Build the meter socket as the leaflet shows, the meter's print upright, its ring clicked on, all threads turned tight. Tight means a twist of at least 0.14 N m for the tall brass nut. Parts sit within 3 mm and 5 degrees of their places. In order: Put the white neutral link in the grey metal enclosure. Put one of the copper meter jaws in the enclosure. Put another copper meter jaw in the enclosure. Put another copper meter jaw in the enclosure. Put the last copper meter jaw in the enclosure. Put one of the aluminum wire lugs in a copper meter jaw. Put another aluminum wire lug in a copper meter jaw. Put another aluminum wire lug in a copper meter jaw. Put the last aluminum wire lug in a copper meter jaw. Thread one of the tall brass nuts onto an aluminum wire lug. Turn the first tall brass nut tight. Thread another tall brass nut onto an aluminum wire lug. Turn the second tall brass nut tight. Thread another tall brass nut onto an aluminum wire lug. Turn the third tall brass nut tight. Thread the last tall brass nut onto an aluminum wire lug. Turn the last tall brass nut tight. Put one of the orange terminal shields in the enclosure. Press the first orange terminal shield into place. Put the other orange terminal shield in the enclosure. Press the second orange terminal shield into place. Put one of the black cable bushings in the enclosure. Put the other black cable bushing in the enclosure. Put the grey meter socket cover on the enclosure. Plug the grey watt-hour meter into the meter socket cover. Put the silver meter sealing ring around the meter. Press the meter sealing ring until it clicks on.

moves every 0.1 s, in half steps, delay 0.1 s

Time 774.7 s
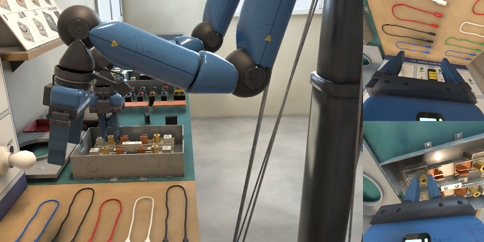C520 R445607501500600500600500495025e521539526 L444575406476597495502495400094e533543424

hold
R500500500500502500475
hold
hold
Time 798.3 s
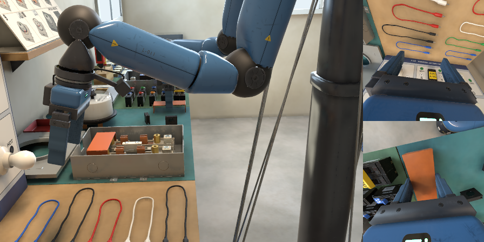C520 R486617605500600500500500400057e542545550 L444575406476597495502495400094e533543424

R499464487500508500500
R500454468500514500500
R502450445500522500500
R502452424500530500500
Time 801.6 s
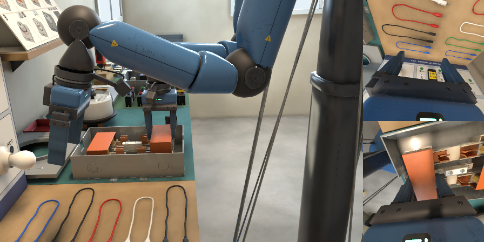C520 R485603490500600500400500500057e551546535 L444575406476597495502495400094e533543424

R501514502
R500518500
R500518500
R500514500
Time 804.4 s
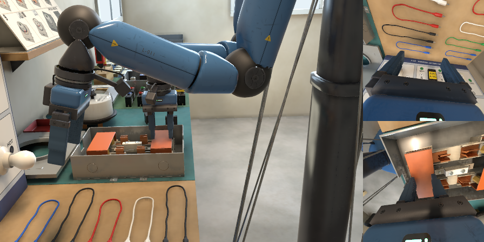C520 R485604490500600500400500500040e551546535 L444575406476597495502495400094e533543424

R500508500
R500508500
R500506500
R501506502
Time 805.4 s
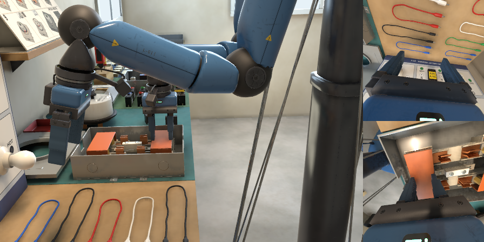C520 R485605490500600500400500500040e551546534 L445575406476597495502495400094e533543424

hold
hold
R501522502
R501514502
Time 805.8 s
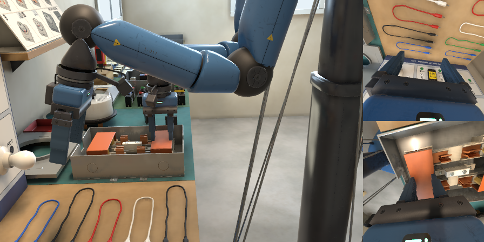C520 R485605490500600500400500500040e551546534 L445575406476597495502495400094e533543424

R501508502
R500506500
R500504500
hold
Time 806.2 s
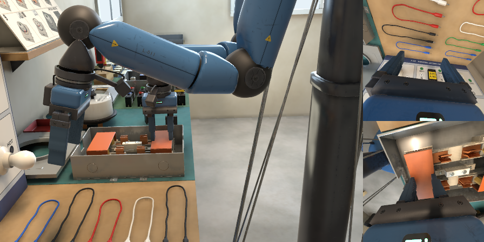C520 R485605490500600500400500500040e551546535 L444575406476597495502495400094e532543424

hold
hold
R501490502500502500500
R501476508500508500489
R502472525500520500500
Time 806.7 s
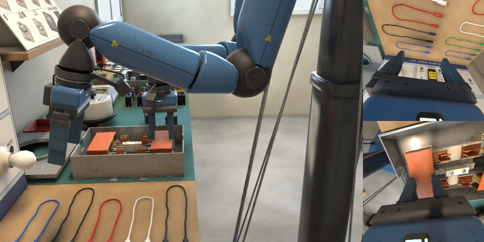C520 R485604491500600500400500501040e551546535 L444575406476597495502495400094e532543424

R504478548500532500500
R507488571500544500500
R506496588500554500500
R506504599502560499500
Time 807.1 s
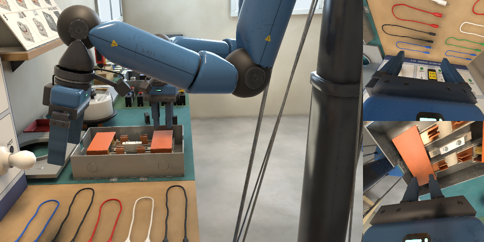C520 R486600503500600499404500529029e556546538 L444575406476597495502495400094e532543424

R508508605502562499500
R507510607503562501500
R507512607503564501500
R506514605503564501500
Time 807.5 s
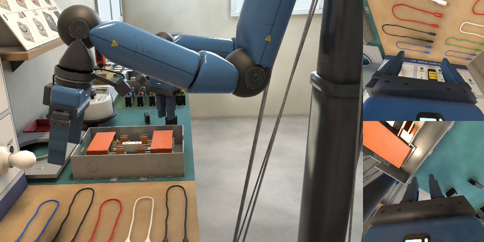C520 R487601526500600499429501570029e565546539 L444575406476597495502495400094e532543424

R506516605502562499500
R506516605502560499500
R506518601503558501500
R505520587503550501500
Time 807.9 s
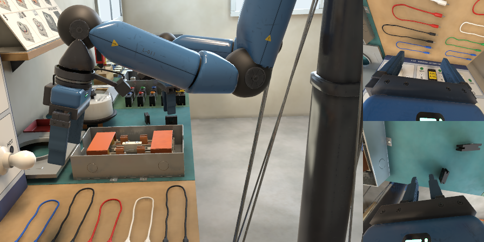C520 R489605549500600499469501595029e567546535 L444575406476597495502495400094e533543424

R502518570502540499500
R501518549502528499500
R501520530502518499500
R500514515
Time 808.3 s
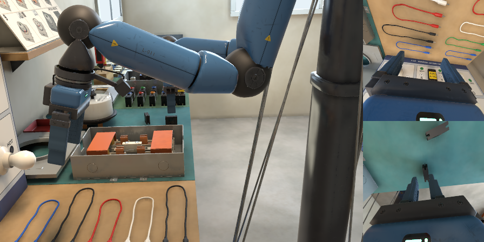C520 R490609563500600499496501600029e564546534 L444575406476597495502495400094e533543424

R500508504501502502500
hold
R502502499
hold
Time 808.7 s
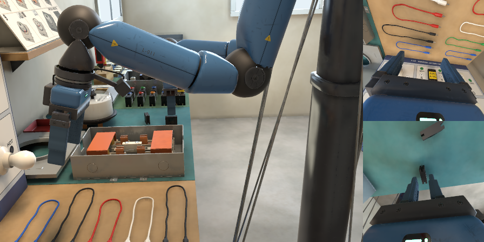C520 R490611564500600500498500600029e564546534 L444575406476597495502495400094e533543424

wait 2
R496512501500498500500
R496522500
R497522499500498500500
R500520500
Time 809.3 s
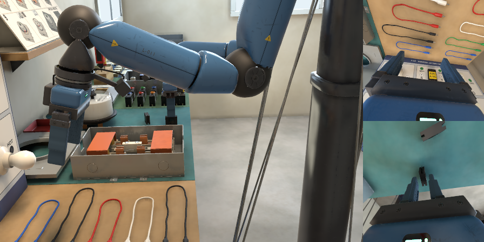C520 R489613564500600500497500600029e563546534 L444575406476597495502495400094e533543424

R500518500
R500514500
hold
hold
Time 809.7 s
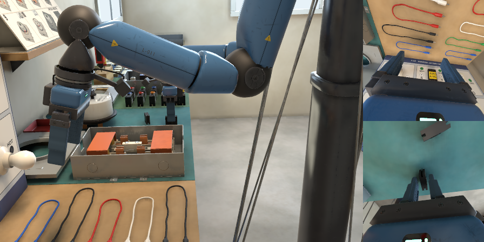C520 R489618564500600500497500600029e562546534 L444575406476597495502495400094e533543424

R500500500500500500497
hold
hold
R500500500500500500497
hold
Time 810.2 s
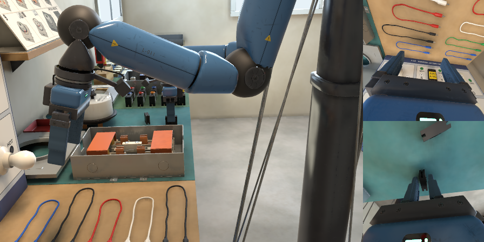C520 R489618564500600500497500600026e562546534 L444575406476597495502495400094e533543424

R500498500500500500497
hold
R502500499500500500497
hold
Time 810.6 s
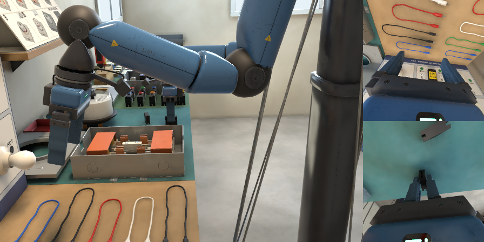C520 R489618564500600500497500600020e562546534 L444575406476597495502495400094e533543424

R500500500500500500497
hold
R500500500500500500497
hold
R500500500500500500497
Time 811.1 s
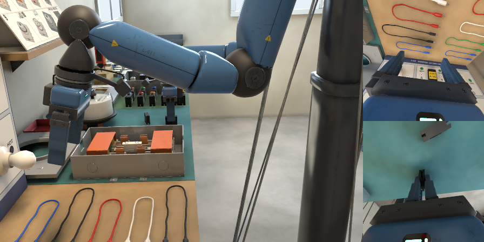C520 R489618564500600500497500600013e562546534 L444575406476597495502495400094e533543424

hold
R500500500500500500497
R500500500500500500497
R500500500500500500497
R500500500500500500497
R500500500500500500497
R501500502500500500497
R500496500500500500497
R501480497500498500497
R503464490500494500497
R504450473500484500497
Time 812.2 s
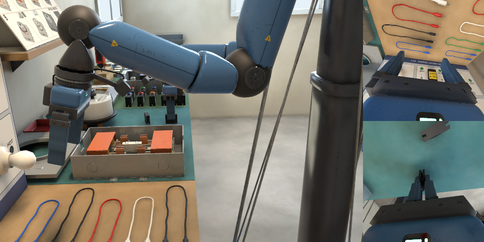C520 R489616564500600500496500600013e563546534 L444575406476597495502495400094e533543424

R508444449500470500497
R509448427500458500500
R513454410499448498500
R514462402499440498500
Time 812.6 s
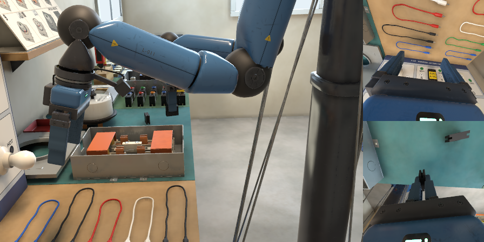C520 R491603551500600501470499595013e568545534 L444575406476597495502495400094e532543424

R515470397498438501500
R515476397498438501500
R516480396497436499500
R517484392497436499500
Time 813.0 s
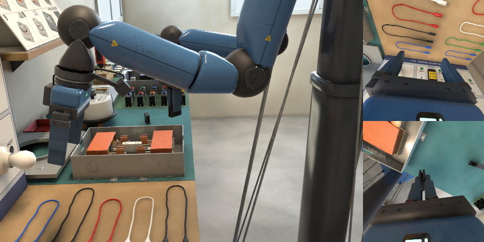C520 R494597531500600501434499575013e573545539 L444575406476597495502495400094e532543424

R515488393497436499500
R516490394499438498500
R515494397499440498500
R513500410497448499500
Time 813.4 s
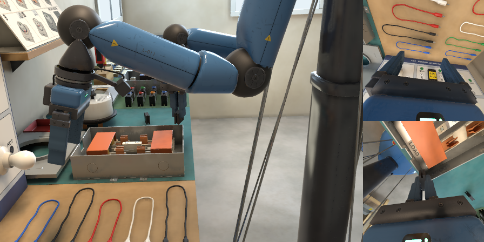C520 R498594505500600501405500530013e568545544 L444575406476597495502495400094e532543424

R511508426497456499500
R508516451498470501500
R504520473498484501500
R502516488500492500497
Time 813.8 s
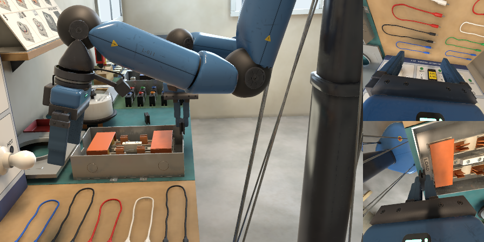C520 R500596491500600501400500502013e561546542 L444575406476597495502495400094e532543424

R500508496500498500497
R499504498498500501497
R500502500498500501497
R500500500500500500497
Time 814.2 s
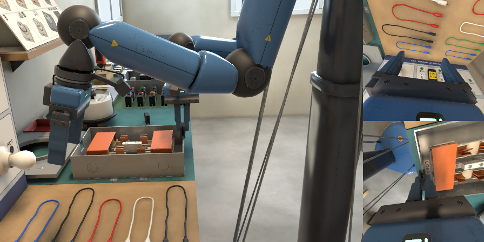C520 R500598490500600500400500500013e561546542 L444575406476597495502495400094e533543424

R500500500500500500497
R500500500500500500497
R500500500500500500497
R500498500500500500497
R500498500500500500497
R500500500500500500497
R500500500500500500497
R500500500500500500497
R500500500500500500497
R501502502500500500497
R501506502500500500497
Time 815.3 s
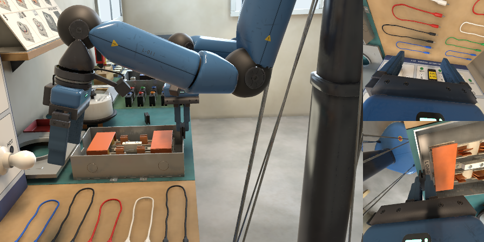C520 R500599490500600500400500500013e561546542 L444575406476597495502495400094e533543424

R501510502500502500497
R500512500500500500497
R500516500500500500497
R500518500
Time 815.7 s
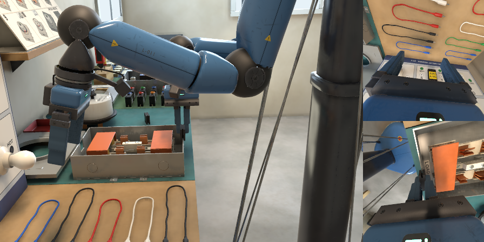C520 R500601490500600500400500500013e561546542 L444575406476597495502495400094e533543424

R500520500500500500497
R500520500
R500520500
R500518500
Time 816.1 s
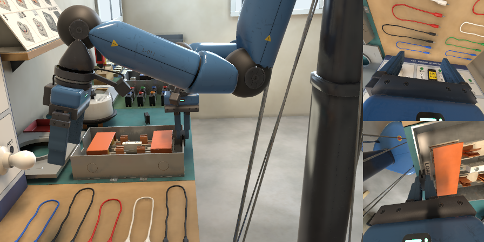C520 R500605490500600500400500500013e561546542 L444575406476597495502495400094e533543424

R500514500
R500512500
hold
hold
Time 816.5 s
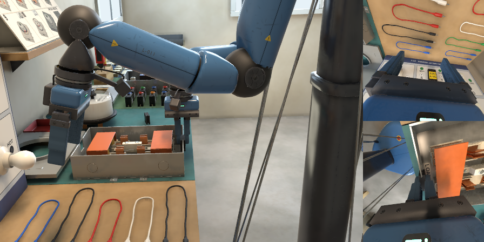C520 R500609490500600500400500500013e561546542 L444575406476597495502495400094e533543424

R500502500500500500510
hold
hold
hold
hold
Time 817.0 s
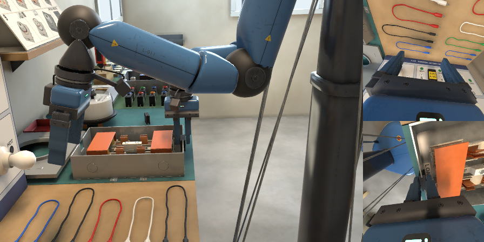C520 R500609490500600500400500500023e561546542 L444575406476597495502495400094e533543424

hold
R502480499
R501462502500500500506
R494460517500496500500
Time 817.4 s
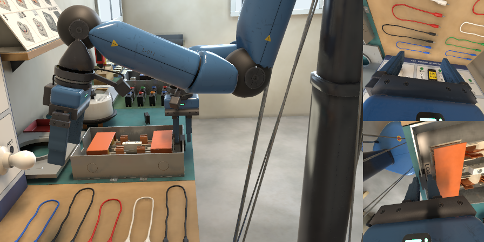C520 R500606490500600500400500500029e561546542 L444575406476597495502495400094e533543424

R486464534500492500500
R476474557500492500500
R468486580500492500500
R463498595502490499500
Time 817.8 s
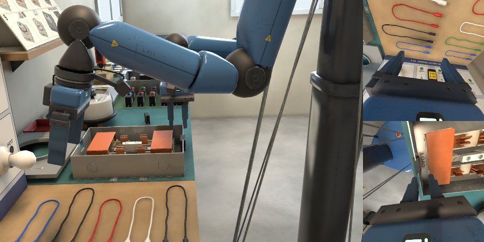C520 R497599498500600500400500495029e563546542 L444575406476597495502495400094e533543424

R459506601502490499500
R459512601502492499500
R459514601503494501500
R457516602501494502500
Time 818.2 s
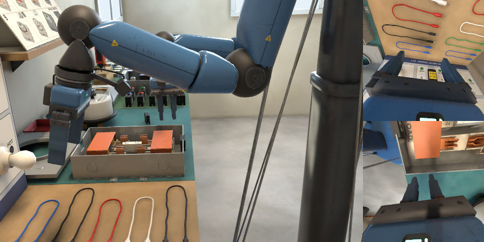C520 R488600519501600499401501489029e565546540 L444575406476597495502495400094e533543424

R457518602501492502500
R457518602503492501500
R457518602502494499500
R457518602502494499500
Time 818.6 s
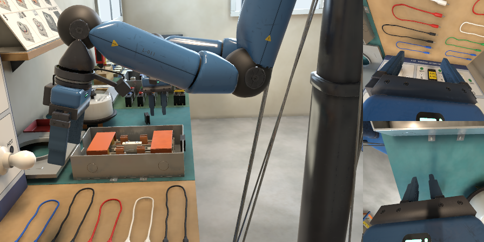C520 R478604544500600499401500483029e559546537 L444575406476597495502495400094e533543424

R458518599503492501500
R461518589503492501500
R467516578502494499500
R476512559500494500500
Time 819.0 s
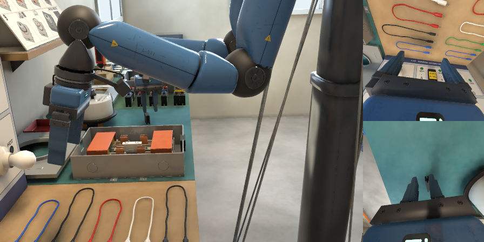C520 R470608563500600500402500478029e546546540 L444575406476597495502495400094e533543424

R483508539501496502500
R490506519
R498506505
hold
